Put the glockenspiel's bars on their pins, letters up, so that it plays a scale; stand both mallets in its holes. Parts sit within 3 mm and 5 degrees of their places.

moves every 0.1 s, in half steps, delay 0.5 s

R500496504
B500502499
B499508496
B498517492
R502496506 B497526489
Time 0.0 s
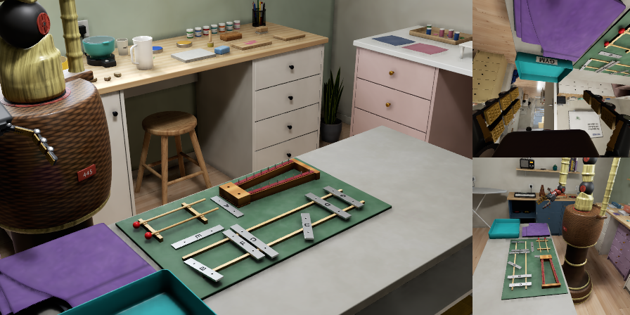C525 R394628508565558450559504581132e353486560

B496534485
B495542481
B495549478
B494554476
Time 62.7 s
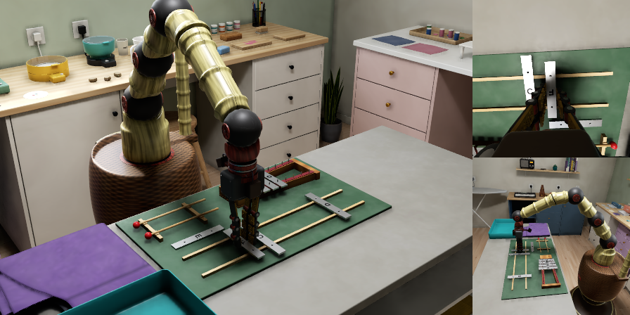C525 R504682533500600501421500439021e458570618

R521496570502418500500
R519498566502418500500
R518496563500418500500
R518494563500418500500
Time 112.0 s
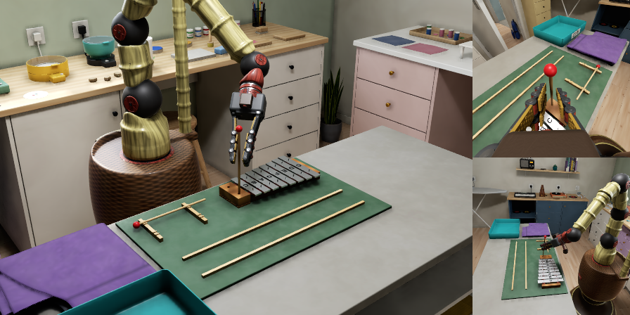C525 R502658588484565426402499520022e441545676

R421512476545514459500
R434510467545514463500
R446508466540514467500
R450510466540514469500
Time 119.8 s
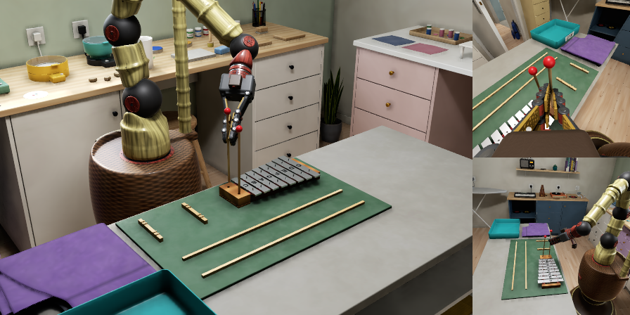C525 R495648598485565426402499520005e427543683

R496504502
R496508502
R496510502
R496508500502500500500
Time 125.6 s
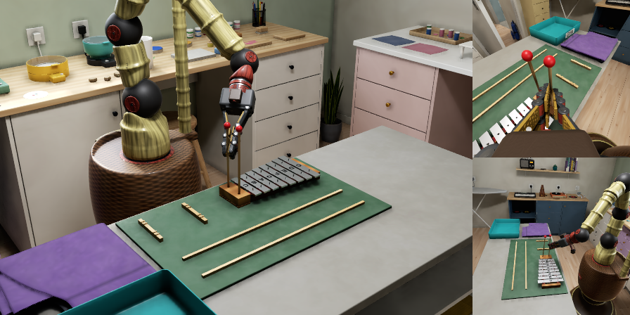C525 R495658597484564425402498520005e433545680

hold
R498498502500500500516
hold
hold
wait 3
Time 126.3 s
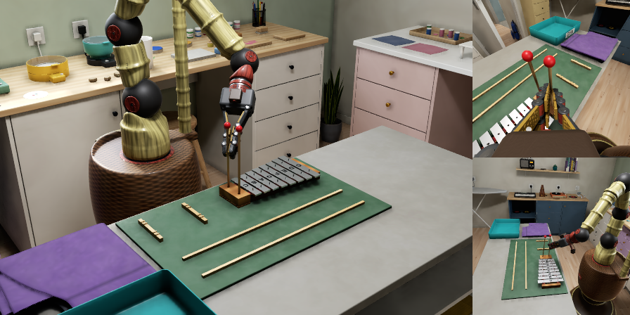C525 R495658597484564425402498520005e433545680

hold
hold
hold
hold
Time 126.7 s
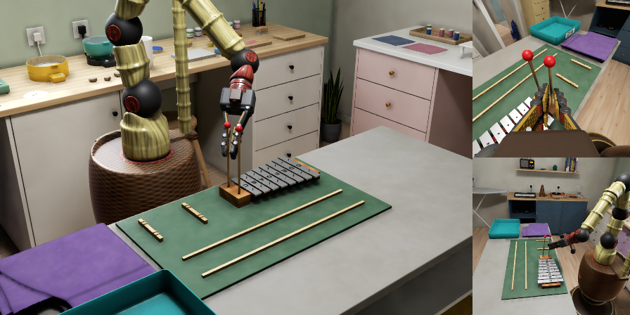C525 R495658597484564425402498520017e433545680

hold
R499498510
R502498522
R507494545
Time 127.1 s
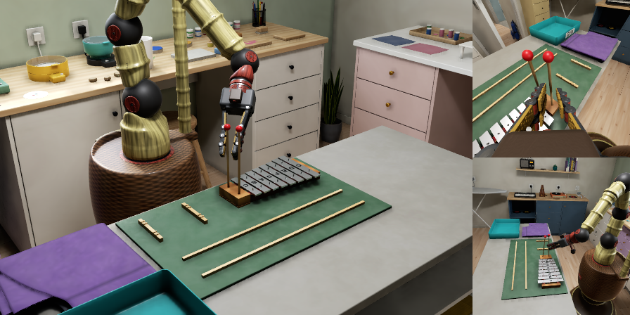C525 R495658597484564425402498520022e433545680

R510488559500500498528
R510466559
R507446549
R506436534
R502442524
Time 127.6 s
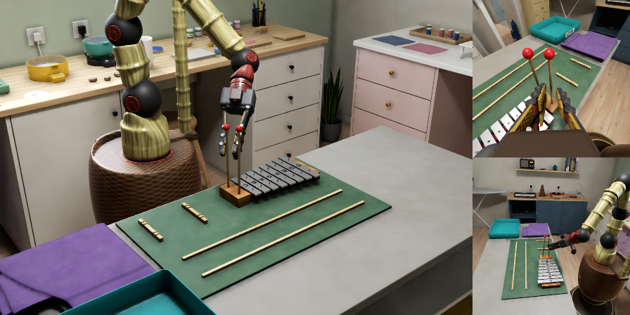C525 R495658600484564425402498520022e433545681

R501456516
R499470510
R500484504
hold
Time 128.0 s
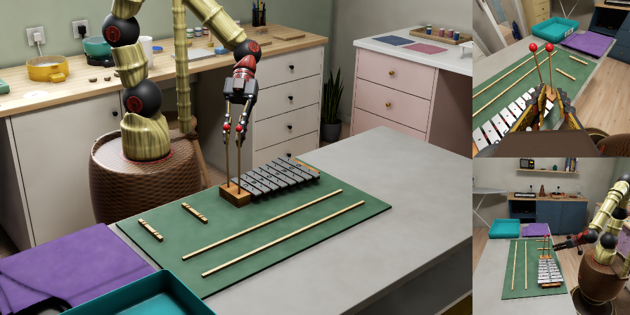C525 R497651611484564425402499520022e426543684

hold
hold
hold
hold
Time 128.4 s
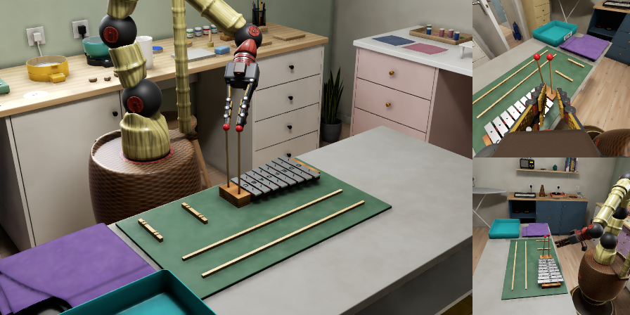C525 R498644614484564425402499520023e423543685

hold
hold
hold
hold
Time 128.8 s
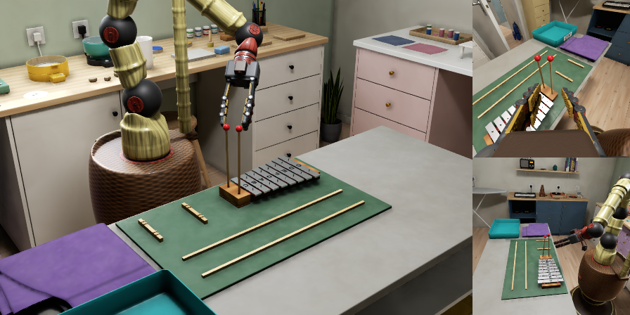C525 R498643614484564425402499520050e423543685

hold
hold
hold
hold
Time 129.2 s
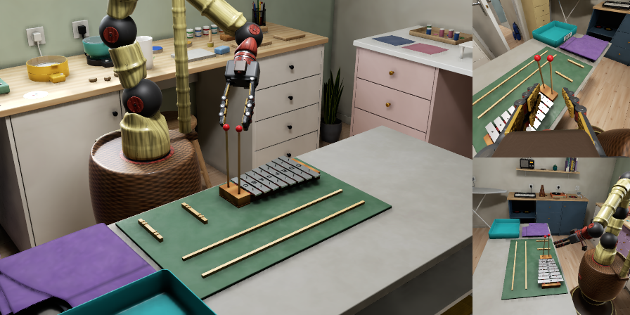C525 R498643614484564425402499520050e423543685

hold
hold
hold
hold
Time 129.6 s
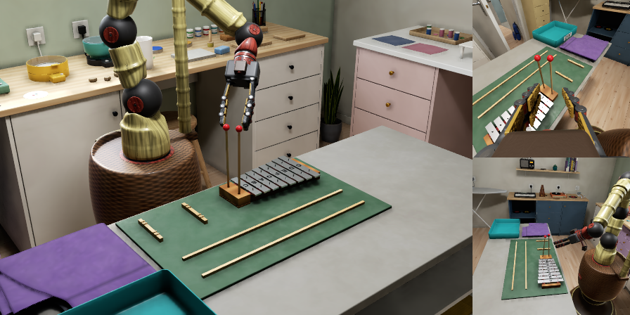C525 R498643614484564425402499520050e423543685

done
